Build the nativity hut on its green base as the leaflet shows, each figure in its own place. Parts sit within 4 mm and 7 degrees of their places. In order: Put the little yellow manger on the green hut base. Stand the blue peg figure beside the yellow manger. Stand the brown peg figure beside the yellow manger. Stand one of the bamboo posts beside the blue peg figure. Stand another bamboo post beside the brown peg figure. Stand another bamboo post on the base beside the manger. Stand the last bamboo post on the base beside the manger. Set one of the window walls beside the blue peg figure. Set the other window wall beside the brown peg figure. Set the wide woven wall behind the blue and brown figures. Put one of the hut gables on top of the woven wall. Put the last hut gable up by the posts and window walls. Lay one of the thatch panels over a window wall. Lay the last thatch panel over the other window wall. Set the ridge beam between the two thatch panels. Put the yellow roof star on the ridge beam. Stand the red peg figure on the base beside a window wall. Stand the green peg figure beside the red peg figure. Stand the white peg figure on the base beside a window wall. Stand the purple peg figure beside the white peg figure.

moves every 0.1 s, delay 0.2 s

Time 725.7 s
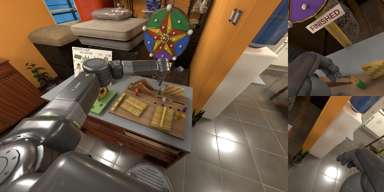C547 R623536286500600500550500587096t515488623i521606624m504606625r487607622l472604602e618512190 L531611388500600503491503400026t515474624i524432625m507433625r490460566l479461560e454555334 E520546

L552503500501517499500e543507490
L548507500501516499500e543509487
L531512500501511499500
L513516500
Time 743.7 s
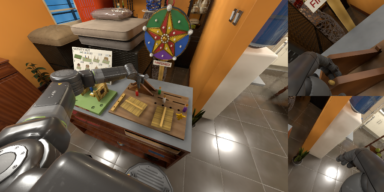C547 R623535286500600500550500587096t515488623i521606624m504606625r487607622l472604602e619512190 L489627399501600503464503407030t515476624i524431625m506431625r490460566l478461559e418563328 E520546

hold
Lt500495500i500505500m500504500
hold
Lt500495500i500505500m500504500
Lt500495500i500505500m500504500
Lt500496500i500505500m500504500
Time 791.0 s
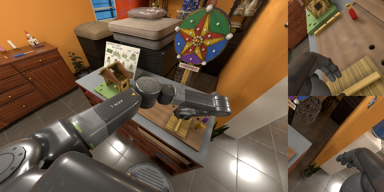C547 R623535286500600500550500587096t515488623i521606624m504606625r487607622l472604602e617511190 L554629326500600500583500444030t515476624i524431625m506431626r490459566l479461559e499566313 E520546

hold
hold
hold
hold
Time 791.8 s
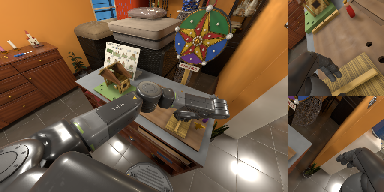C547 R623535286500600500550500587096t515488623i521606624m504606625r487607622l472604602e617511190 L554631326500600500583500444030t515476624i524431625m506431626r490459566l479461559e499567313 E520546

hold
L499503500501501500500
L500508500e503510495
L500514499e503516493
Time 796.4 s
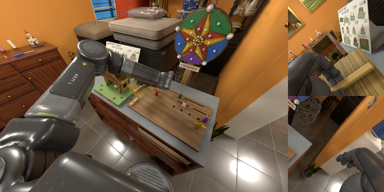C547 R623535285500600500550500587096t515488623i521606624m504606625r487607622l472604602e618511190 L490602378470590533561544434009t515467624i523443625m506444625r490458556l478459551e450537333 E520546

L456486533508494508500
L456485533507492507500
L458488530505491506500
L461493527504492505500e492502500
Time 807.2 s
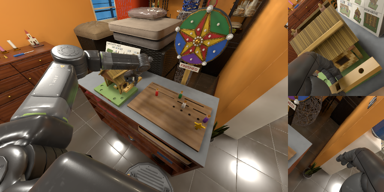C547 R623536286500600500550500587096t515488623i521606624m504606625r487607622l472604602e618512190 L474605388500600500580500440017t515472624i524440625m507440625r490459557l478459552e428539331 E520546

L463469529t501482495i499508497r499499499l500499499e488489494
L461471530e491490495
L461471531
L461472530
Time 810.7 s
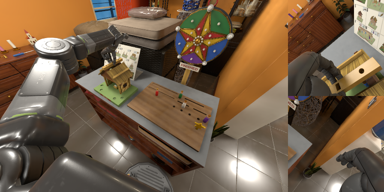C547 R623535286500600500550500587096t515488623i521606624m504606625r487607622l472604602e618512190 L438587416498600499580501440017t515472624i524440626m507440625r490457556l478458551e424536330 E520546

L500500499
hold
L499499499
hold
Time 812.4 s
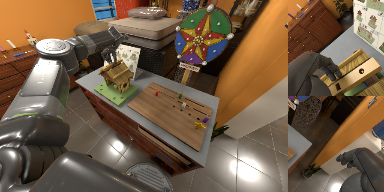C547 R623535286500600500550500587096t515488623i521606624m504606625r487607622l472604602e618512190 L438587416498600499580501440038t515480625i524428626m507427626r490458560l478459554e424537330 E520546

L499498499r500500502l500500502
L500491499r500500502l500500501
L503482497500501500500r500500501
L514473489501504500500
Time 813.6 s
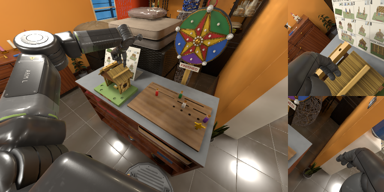C547 R623535286500600500550500587096t515488623i521606624m504606625r487607622l472604602e619512190 L465582398495600504559506420038t515479625i523427626m506427626r490460566l478461559e419530327 E520546

L547514465502515501500e513499504
L546514466501515500500e516501505
L546513467501515500500e520502506
L546513467502515500500e522502506
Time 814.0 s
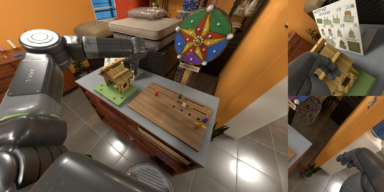C547 R623535286500600500550500587096t515488623i521606624m504606625r487607622l472604602e618512190 L484588384495600508541509409038t515479625i523427626m506427626r490460566l478461559e424530329 E520546

L546513466502515500500e525502506
L545514465502515500500e528504506
L546513466502515500500e531503505
L545514467502515500500e533504504
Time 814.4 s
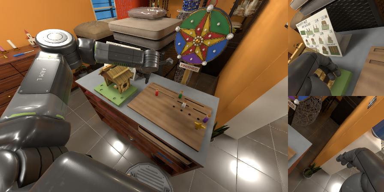C547 R623535286500600500550500587096t515488623i521606624m504606625r487607622l472604602e618512190 L503594370496599511520512403038t515479625i523427626m506427626r490460566l478461559e435531331 E520546

L545515466502516500500e535507503
L545513466502516499500e536506501
L545513466502515499500e536507500
L545513466502515499500e538507498
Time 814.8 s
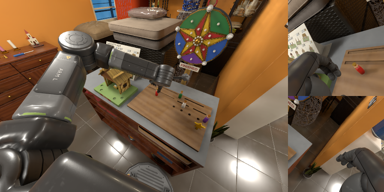C547 R623535286500600500550500587096t515488623i521606624m504606625r487607622l472604602e618512190 L522600356498599515498515401038t515479625i523427626m506427626r490460566l478461559e449533332 E520546

L545513467502515499500e539509496
L545514466502515499500e540510494
L545514466502515499500e540512492
L545513466502515499500e539511490
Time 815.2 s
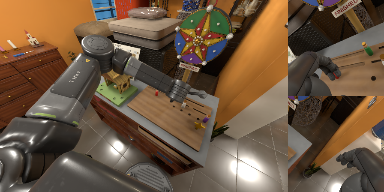C547 R623535286500600500550500587096t515488623i521606624m504606625r487607622l472604602e618512190 L542605343503598518478518404038t515479625i523427626m506427626r490460566l478461559e465536331 E520546

L545513466502515499500e537512489
L544513467502515498500e535521488
L544513467502515498500e527536491
L542517468501514498500e524549490
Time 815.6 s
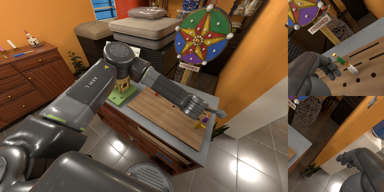C547 R623535286500600500550500587096t515488623i521606624m504606625r487607622l472604602e618511190 L561611329507598520458521412038t515479625i523427626m506427626r490460566l478461559e480542327 E520546

L537519473501512498500e520552488
L523520483501508499500e510545490
L508520493501504499500e503535493
L500512500e499520497
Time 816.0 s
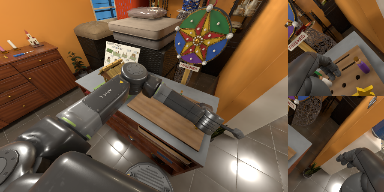C547 R623535286500600500550500587096t515488623i521606624m504606625r487607622l472604602e617511190 L578618316513597519443523421038t515479625i523427626m506427626r490460566l478461559e488561322 E520546

L498505501
hold
hold
hold
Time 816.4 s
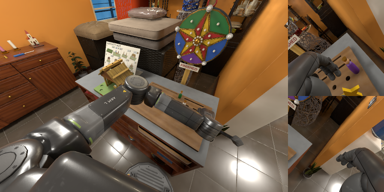C547 R623535286500600500550500587096t515488623i521606624m504606625r487607622l472604602e618511190 L579623316514597520441524423038t515479625i523427626m506427626r490460566l478461559e487567322 E520546

hold
hold
L498499501
hold
hold
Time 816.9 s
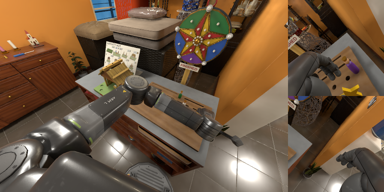C547 R623535286500600500550500587096t515488623i521606624m504606625r487607622l472604602e618511190 L579623316514597520441524423038t515479625i523427626m506427626r490460566l478461559e487567322 E520546

hold
L499504500499500501500t500494500i500505500m500506500
L500510500498500501500e501514496
L500518500498499501500t500495500i500505500m500506500e499524494
L499522500t500495499i500503499m500503499r500500499l501500500e497529493
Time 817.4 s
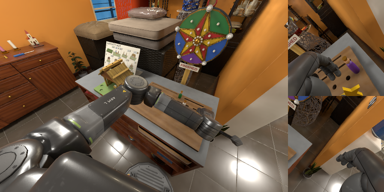C547 R623535286500600500550500587096t515488623i521606624m504606625r487607622l472604602e618511190 L579624316513597519441523422032t515476625i523430626m506430626r490460566l478461559e487569322 E520546

L499520500499500500500t500499500i500502500r501500500e497525493
L499515500r500500501e497519494
L499507500m500499500r500500501e499510496
hold
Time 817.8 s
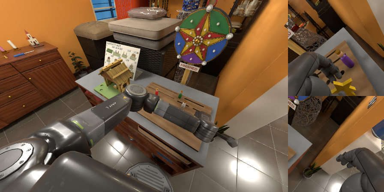C547 R623535286500600500550500587096t515488623i521606624m504606625r487607622l472604602e618511190 L579633316512598517442521422023t515472624i523434625m506434625r490460566l479461559e485579319 E520546

hold
hold
Lt500494500i500506500m500504500
hold
Lt500494500i500506500m500504501
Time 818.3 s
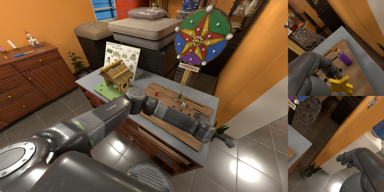C547 R623536286500600500550500587096t515488623i521606624m504606625r487607622l472604602e618512190 L579634316512598517442521422022t515472625i524435626m506434625r490460566l479461559e485580319 E520546

Lt500495500i500506500m500504501
Lt500495500i500506500m500505500
Lt500495500i500506500m500506500
Li500506500m500506500
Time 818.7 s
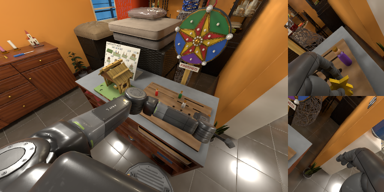C547 R623536286500600500550500587096t515488623i521606624m504606625r487607622l472604602e618512190 L579634316512598517442521422008t515465625i524443626m506440626r490460567l479461559e485580319 E520546

Lt500496499i500503499m500502499
Lt501490496i499505497m500503497r500500498l500500499
Lt502483494i498507496m500505496r500500497l500500497
L499496500t502482493i498508496m500506497r500500497l501500497
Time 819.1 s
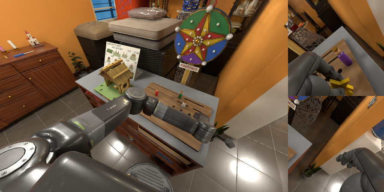C547 R623536286500600500550500587096t515488623i521606624m504606625r487607622l472604602e618512190 L579634316512598517442521422005t515464625i524446627m506443625r490460566l479461559e485580319 E520546

L499488500r500500497e499505499
L497478502r500500497l501499498e495509499
L492470505t502485495i497510496m499507497r500500497l500500498e491508502
L481467513
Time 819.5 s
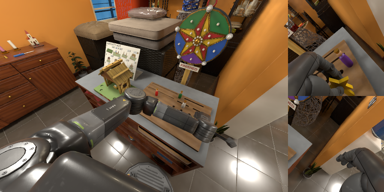C547 R623535286500600500550500587096t515488623i521606624m504606625r487607622l472604602e618511190 L579630316512598517441521422003t515462624i525445626m507442625r490460562l479461556e484581319 E520546

L467472523r500500497l500500498
L457477531
L454480533
L454481532r500499498l500499499e452486518
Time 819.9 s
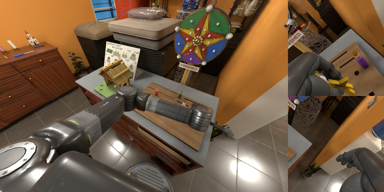C547 R623535286500600500550500587096t515488623i521606624m504606625r487607622l472604602e617511190 L567618324513598517442521422003t515463624i524445626m506443625r490460559l479460553e471579325 E520546

L455480532e452484515
L455480532e451484511
L455481531r499499499l500499499e450486507
L453481532e449485503
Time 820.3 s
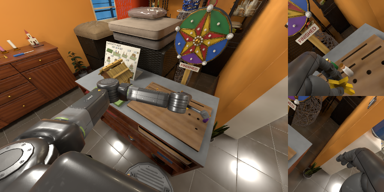C547 R623535286500600500550500587096t515488623i521606624m504606625r487607622l472604602e618512190 L549611337513598517442521422003t515463624i524446626m506443625r491459557l479460552e451574331 E520546

L454481532e450485500
L454480533r500498499e451484497
L454480532e453484494
L454480532
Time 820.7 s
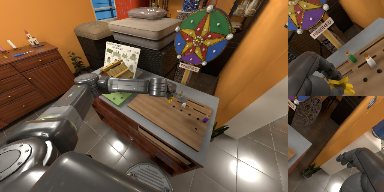C547 R623535286500600500550500587096t515488623i521606624m504606625r487607622l472604602e618512190 L531603351513598517442521422003t515463624i524446626m506443625r490458556l478459551e431568332 E520546

L454480532
L454481532
L454480532
L454481533
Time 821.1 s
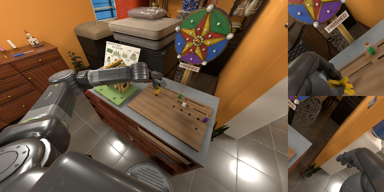C547 R623535286500600500550500587096t515488623i521606624m504606625r487607622l472604602e618512190 L512595364512598517441521422003t515463624i524446626m506443625r490457556l478459551e413562327 E520546

L454481533e469486484
L455481532
L454480532
L454480532
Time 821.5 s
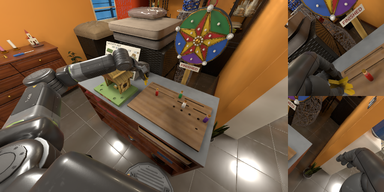C547 R623535286500600500550500587096t515488623i521606624m504606625r487607622l472604602e618512190 L494588377512598517441521422003t515463624i524446626m506443625r490457556l478459551e401557321 E520546

L455481532
L455481532500501500500
L455481532
L455480532500500500500
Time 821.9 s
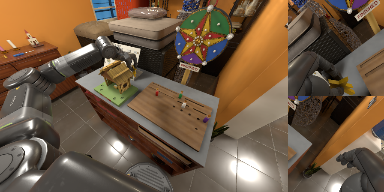C547 R623535286500600500550500587096t515488623i521606624m504606625r487607622l472604602e619512190 L475580390513598516441521422003t515463624i524446626m506443625r490457556l478459551e395555316 E520546

L455481532e499493499
L455481532e503490503
L455481531
L456483531
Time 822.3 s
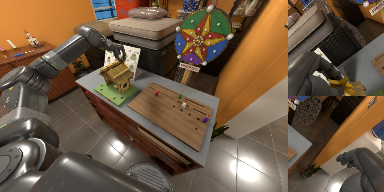C547 R623535286500600500550500587096t515488623i521606624m504606625r487607622l472604602e619512190 L457572404513598516441521422003t515463624i524446626m506443625r490457556l478459551e394552316 E520546

L457486531
L467496524
L481509513t503484494m500505498
L494513504
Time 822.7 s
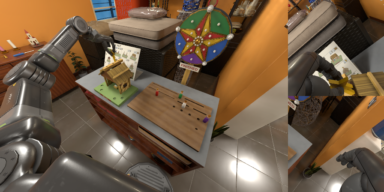C547 R623535286500600500550500587096t515488623i521606624m504606625r487607622l472604602e619512190 L440567415513598516441521422003t515463624i524446626m506443625r490457556l478459551e400550320 E520546

L499508500
hold
hold
hold
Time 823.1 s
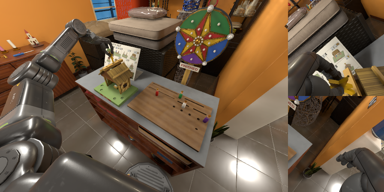C547 R623535286500600500550500587096t515488623i521606624m504606625r487607622l472604602e619512190 L438571417513598516441521422003t515462624i524445626m507443625r490457556l478459551e399551320 E520546

hold
hold
L501499499
hold
L501499499
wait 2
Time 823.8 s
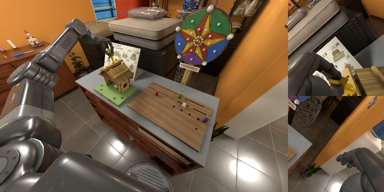C547 R623535286500600500550500587096t515488623i521606624m504606625r487607622l472604602e619512190 L439571417513598516441521422003t515462624i524445626m507443625r490457556l478459551e399551320 E520546

hold
L501499498499497502500
L502499497498494504500
L503499497498493506500
L503499498498493506500
L502500499
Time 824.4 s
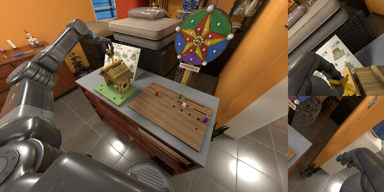C547 R623535286500600500550500587096t515488623i521606624m504606625r487607622l472604602e619512190 L439571416508599515445517418003t515462624i524445626m507443625r490457556l478459551e399550319 E520546

L501501499
L500502500
hold
L500501501
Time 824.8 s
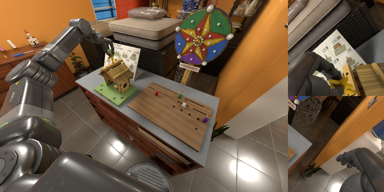C547 R623535286500600500550500587096t515488623i521606624m504606625r487607622l472604602e619512190 L439572416503599514448513416003t515462624i524445626m507443625r490457556l478459551e399550320 E520546

L500501500
L500502500
L500502499500499500500
L500503499
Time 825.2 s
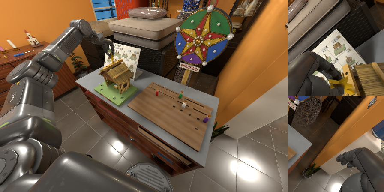C547 R623535286500600500550500587096t515488623i521606624m504606625r487607622l472604602e619512190 L439573416503599514448513416003t515462624i524445626m507443625r490457556l478459551e400550320 E520546

L500504499
L500504499
L500503499
L500503499
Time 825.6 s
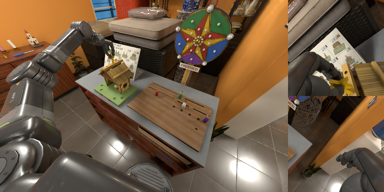C547 R623535286500600500550500587096t515488623i521606624m504606625r487607622l472604602e619512190 L439574416503599514449513415003t515462624i524445626m507443625r490457556l478459551e399551319 E520546

hold
L500501499
hold
hold
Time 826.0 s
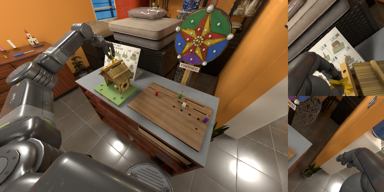C547 R623535286500600500550500587096t515488623i521606624m504606625r487607622l472604602e619512190 L439576416503599514449513415003t515462624i524445626m507443625r490457556l478459551e399551319 E520546

hold
Lt502492498i499505498m500503499
Lt500501500i500501500m500501500
Li500499500m500499500
Lt500501500i500498500m500498500
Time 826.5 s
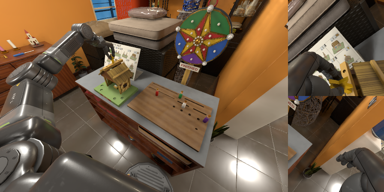C547 R623535286500600500550500587096t515488623i521606624m504606625r487607622l472604602e619512190 L439576416503599514449513415004t515463625i524445626m507443625r490457556l478459551e399551319 E520546

Lt500501500i500498500m500497500
Lt500502500i500497500m500497500
Lt500508500i499490500m500492500r500502504l500501502
Lt500513500i500486500m500487500r500501503l501502505
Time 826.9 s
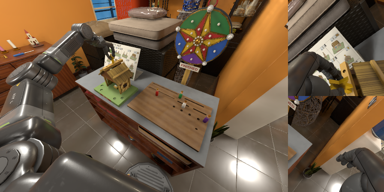C547 R623535286500600500550500587096t515488623i521606624m504606625r487607622l472604602e619512190 L439576416503599514449513415009t515465625i524443626m507440625r490457556l478459551e399551319 E520546

Lt500512500i500487499r500502507
Ll500501502
Lr500500503l500500502
Li500499500r500500502
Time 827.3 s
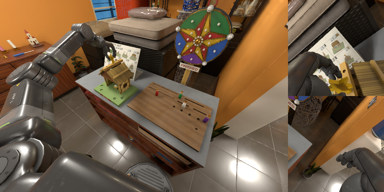C547 R623535286500600500550500587096t515488623i521606624m504606625r487607622l472604602e619512190 L439576416503599514449513415034t515478625i524429625m507428625r490459562l479461556e399551319 E520546

Lr500500502
Ll500500502
L501494500r500500502
L501486499
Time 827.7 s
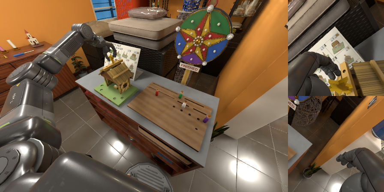C547 R623535286500600500550500587096t515488623i521606624m504606625r487607622l472604602e619512190 L439576416503599514449513415038t515479625i524427625m507427625r490459565l478461558e399551319 E520546

L510481497499500499500l501500501
L524480492497498497500e506488504
L537491489496497496500e508493506
L544508487495496495500e507502505
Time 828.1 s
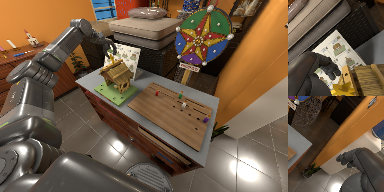C547 R623535286500600500550500587096t515488623i521606624m504606625r487607622l472604602e619512190 L444570414505599512450513414038t515479625i524427625m507427625r490459566l479461559e401549320 E520546

L546525486495496495500e505510503
L546530486495496494500
L545531486495496494500
L545531486494495494500
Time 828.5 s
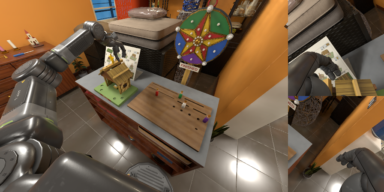C547 R623536286500600500550500587096t515488623i521606624m504606625r487607622l472604602e619512190 L462578409512599506456510411038t515479625i524427625m507427625r490459566l479461559e403551322 E520546

L546530486495495494500
L546530486495495494500
L546530485495496493500e516512508
L545531485495496493500e517511508
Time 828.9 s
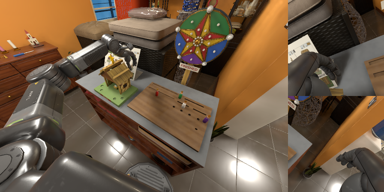C547 R623536286500600500550500587096t515488623i521606624m504606625r487607622l472604602e619512190 L481590403520598499463507408038t515479625i524427625m507427625r490459566l479461559e409557325 E520546

L544531486496495494500
L545530486496495494500
L546530485496495493500
L545531485496495493500
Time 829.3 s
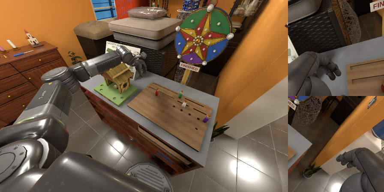C547 R623535286500600500550500587096t515488623i521606624m504606625r487607622l472604602e618512190 L500603397528596494469504405038t515479625i524427625m507427625r490459566l479461559e416562328 E520546

L542531486496495494500
L538533488496496494500
L528530491498497495500
L514526495e511512499
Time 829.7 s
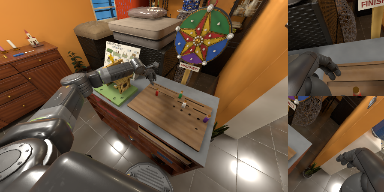C547 R623535286500600500550500587096t515488623i521606624m504606625r487607622l472604602e618512190 L519616391537592491476500403038t515479625i524427625m507427625r490459566l479461559e427570330 E520546

L503516498500499499500
L498507499
L498501500
hold
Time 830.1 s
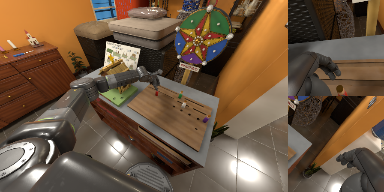C547 R623535286500600500550500587096t515488623i521606624m504606625r487607622l472604602e618512190 L523624390540591491477500403038t515479625i524427625m507427625r490459566l479461559e430574330 E520546

hold
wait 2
L498498499
hold
L498498500
